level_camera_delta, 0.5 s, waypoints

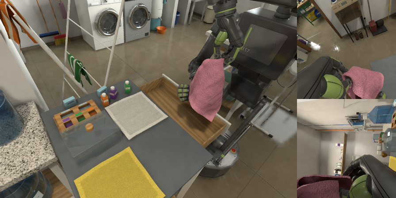R 199 414 499, 1 -68 -73, -100 0 -1, 25, tips 15 27 124, 21 66 125, 4 66 126, -12 67 122, -28 69 109. L 252 282 493, -20 98 2, -80 -17 58, 0, tips 22 -52 118, 21 -68 125, 5 -43 123, -13 -50 121, -28 -52 109. Base. Camera 1495, 4 70 72, 100 -6 0

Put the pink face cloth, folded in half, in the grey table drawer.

R500500500500500500487t500506500i500493500m500490499r500490500l500490500 L500500500500500500500t497485491i499515496m500506496r500500500l500500500 B500500500
